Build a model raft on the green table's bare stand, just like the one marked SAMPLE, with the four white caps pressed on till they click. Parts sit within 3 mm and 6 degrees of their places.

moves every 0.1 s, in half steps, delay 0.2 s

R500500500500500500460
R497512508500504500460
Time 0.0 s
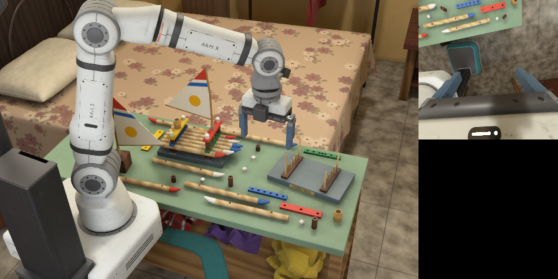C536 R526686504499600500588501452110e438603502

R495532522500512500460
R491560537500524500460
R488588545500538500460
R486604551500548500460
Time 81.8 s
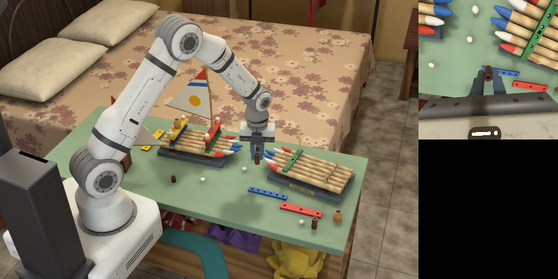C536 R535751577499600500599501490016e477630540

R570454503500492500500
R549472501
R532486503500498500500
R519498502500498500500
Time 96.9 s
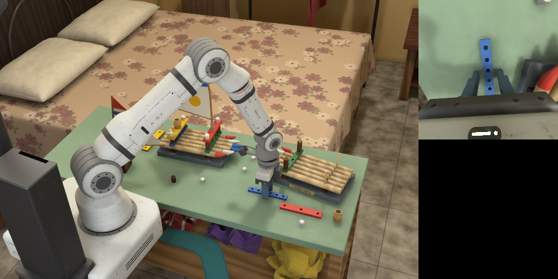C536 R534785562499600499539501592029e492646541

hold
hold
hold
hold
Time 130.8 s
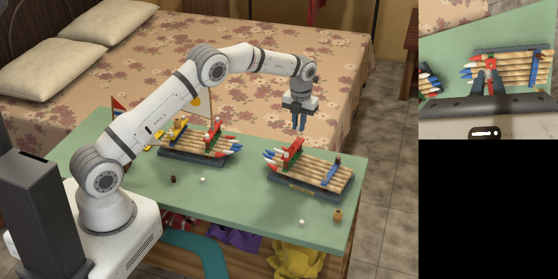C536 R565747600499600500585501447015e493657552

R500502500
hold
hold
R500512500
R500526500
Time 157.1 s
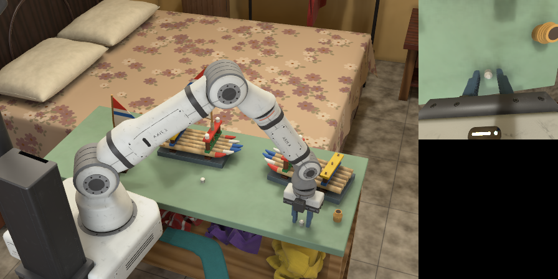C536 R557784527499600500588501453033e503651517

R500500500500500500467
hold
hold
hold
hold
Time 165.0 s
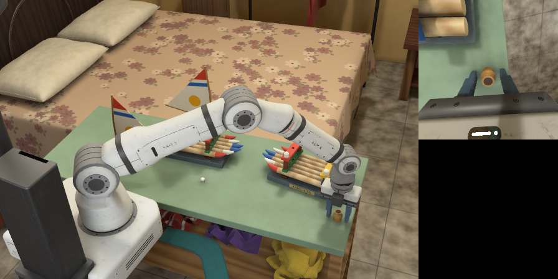C536 R586784530500600500588500452036e512670518

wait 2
R498498501500500500493
R498498501500500500504
R500500500
hold
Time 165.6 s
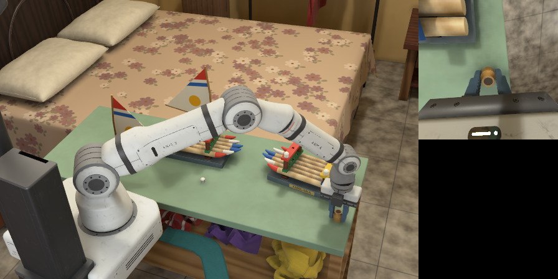C536 R585783530500600500588500452028e512670518

hold
hold
R505474506
R513450518
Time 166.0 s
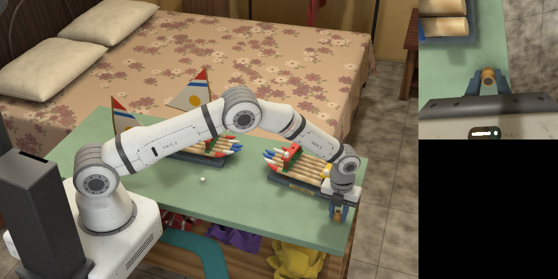C536 R585783530499600500588501452028e512670518

R529434544500502500500
R544432570500504500500
R543430588500506500500
R529430595500506500500
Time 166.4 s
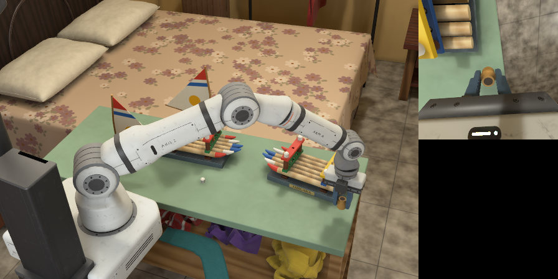C536 R593769542500600500587500450028e511670522

R500430595500504500500
R479434592500504500500
R469446576
R470464558500502500500
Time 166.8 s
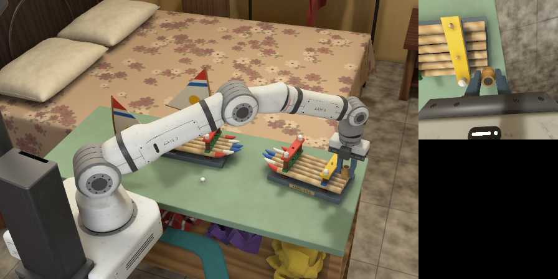C536 R593756560500600499585500448028e508671532

R478482537501502502500
R485492525
R492500515
R494504507
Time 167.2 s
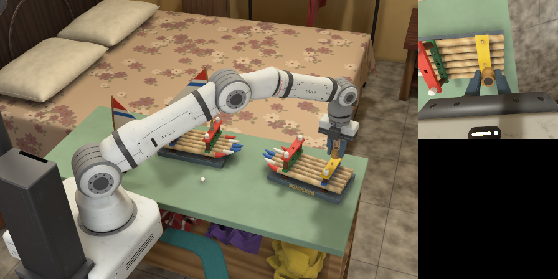C536 R588751570499600499584500446028e505667537

R498504501
hold
hold
hold
R499514498
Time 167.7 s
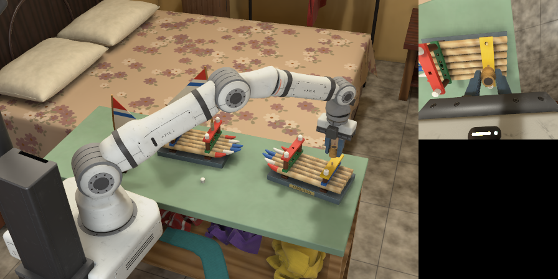C536 R587751570499600500584501447028e505667537

R499526498
R500530500
R500524500
R500520500
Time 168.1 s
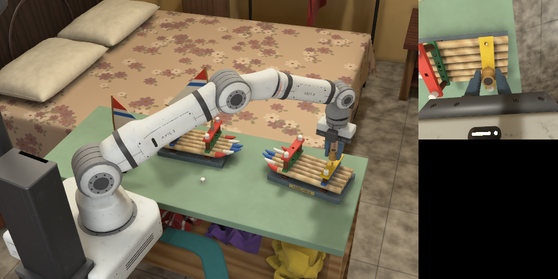C536 R587757570499600499584501447028e506669537

R500514500
R500508500
R500506500
R500506500
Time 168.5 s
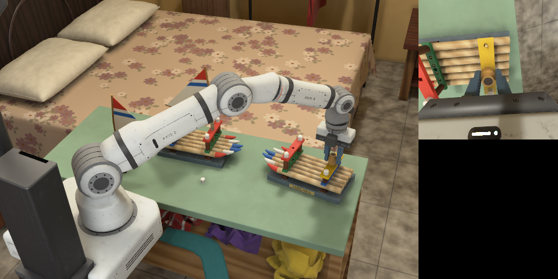C536 R587759570499600499584501447028e506670538

R500506500
R499504498
hold
hold
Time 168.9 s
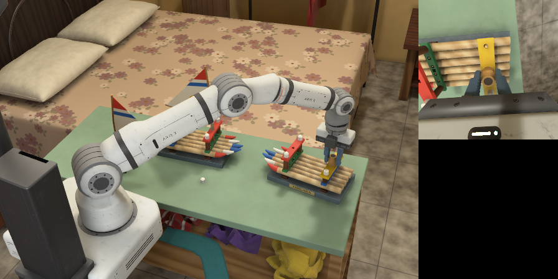C536 R587761570499600500584501447028e506671538

R500500500
R500500500500500500510
hold
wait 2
R500494500
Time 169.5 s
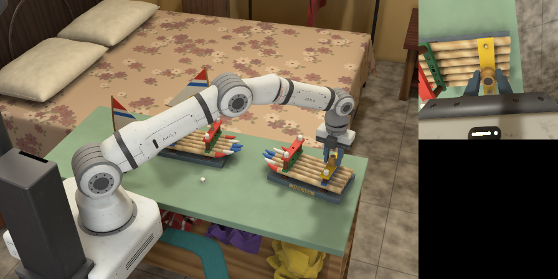C536 R587761570499600500584501447038e506671538

R500472500
R495450498
R463442495502492499500
R424452489504486498495
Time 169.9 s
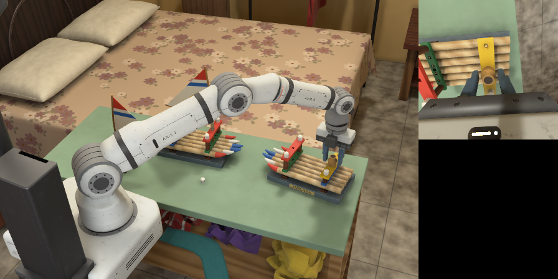C536 R587755570499600500584500447038e505668537

R398476484505480496500
R386504483505478497500
R382522484506474499500
R383530486508472498500
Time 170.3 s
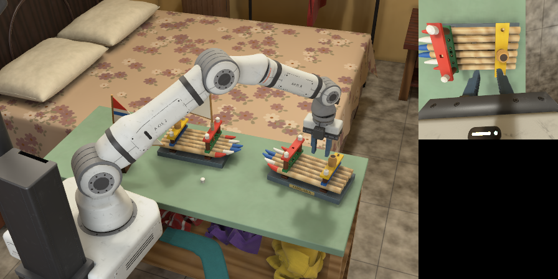C536 R567750567502600503591500459033e493643534

R382530489508472498500
R380530494506472499500
R380532503506470499500
R381532509508470498500
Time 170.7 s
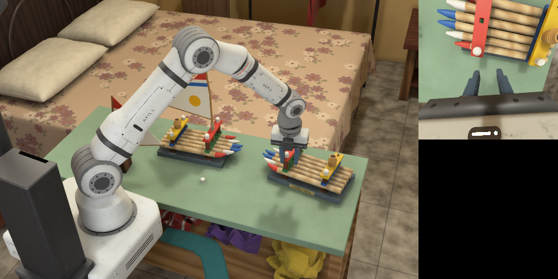C536 R542756565502600510598500479033e482631532

R383532515509470500500
R384530521509470500500
R383530528507470501500
R385530532507472501500
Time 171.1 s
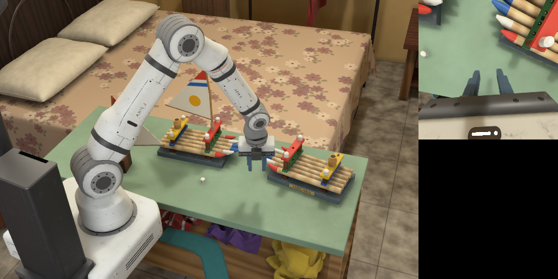C536 R519763567501599516600500499033e475626535

R388532535508474503500
R394532534506478504500
R413530527505482502500
R435524522503488501500
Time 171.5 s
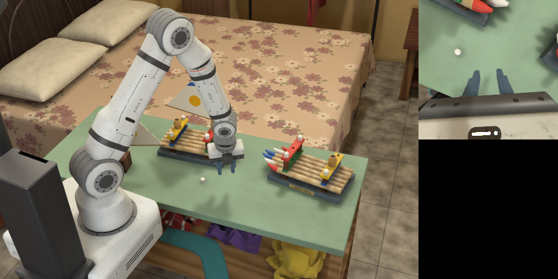C536 R492770575496598521598500520033e469626543

R458518515503492501500
R474514510
R485510505
R493508503501498502500
